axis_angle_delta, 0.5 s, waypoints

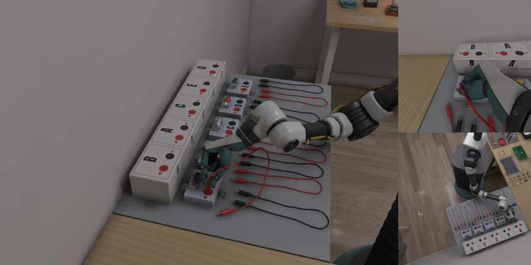R 607 -405 883, 57 37 -73, 53 -85 -1, 0, tips 17 37 125, 17 54 126, 7 43 71, -10 41 63, -21 39 57. Base. Camera 985 139 1576, -42 -66 -63, -83 55 -2

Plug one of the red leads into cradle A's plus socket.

position: -0.1 0.3 -1.0; rotation: 0.00 0.15 -0.99 6.6; gripper: 0.0; thumb: -0.1 0.8 -0.2; index: 0.1 -0.8 -0.3; middle: 0.0 0.0 0.1; ring: 0.0 0.0 0.0; little: 0.0 0.0 -0.1
base: 0.0 0.0 0.0
